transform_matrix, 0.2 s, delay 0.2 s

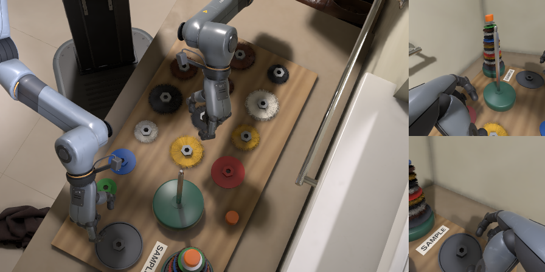R 699 -119 113, 19 36 -91, 82 -57 -6, 32, tips 17 13 111, 27 79 111, 6 44 75, -13 40 67. L 539 150 189, 3 -41 -91, -98 -20 5, 32, tips 17 -13 111, 27 -79 111, 6 -44 75, -13 -40 67. Base. Camera 1055 -70 1463, -35 16 -92, 28 96 7
right matrix: 0.544 0.818 0.188 0.699 0.736 -0.572 0.361 -0.119 0.402 -0.058 -0.914 0.113; gripper: 0.032; thumb: 0.017 0.013 0.111; index: 0.027 0.079 0.111; middle: 0.006 0.044 0.075; ring: -0.013 0.040 0.067
left matrix: 0.202 -0.979 0.032 0.539 -0.891 -0.198 -0.408 0.150 0.405 0.054 -0.913 0.189; gripper: 0.032; thumb: 0.017 -0.013 0.111; index: 0.027 -0.079 0.111; middle: 0.006 -0.044 0.075; ring: -0.013 -0.040 0.067
base: 0.000 0.000 0.000

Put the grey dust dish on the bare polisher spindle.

right matrix: 0.678 0.685 0.266 0.744 0.613 -0.727 0.309 -0.106 0.405 -0.047 -0.913 0.051; gripper: 0.020; thumb: 0.018 0.019 0.108; index: 0.027 0.073 0.108; middle: 0.006 0.044 0.074; ring: -0.013 0.040 0.066
left matrix: 0.446 -0.884 0.144 0.537 -0.799 -0.465 -0.382 0.165 0.404 0.056 -0.913 0.169; gripper: 0.018; thumb: 0.018 -0.020 0.108; index: 0.027 -0.073 0.108; middle: 0.006 -0.044 0.074; ring: -0.013 -0.040 0.066
